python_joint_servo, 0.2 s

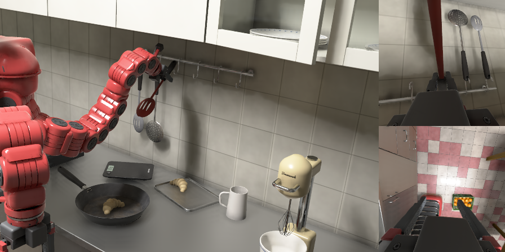R joints -47 38 29 4 -22 -39 -19, 655 -168 289, 0 0 -100, 0 -100 0, 80. L joints 40 23 31 24 6 -37 -159, 212 805 472, -19 86 -46, -97 -23 -2, 20. Torso joints 758. Camera 1282 -584 862, -53 78 -32, 81 58 7
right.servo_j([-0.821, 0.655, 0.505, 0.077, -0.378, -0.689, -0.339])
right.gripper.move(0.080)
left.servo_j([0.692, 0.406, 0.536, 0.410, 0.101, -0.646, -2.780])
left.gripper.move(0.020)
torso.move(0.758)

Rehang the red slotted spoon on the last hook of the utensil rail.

left.servo_j([0.690, 0.404, 0.533, 0.415, 0.101, -0.653, -2.766])
left.gripper.move(0.000)
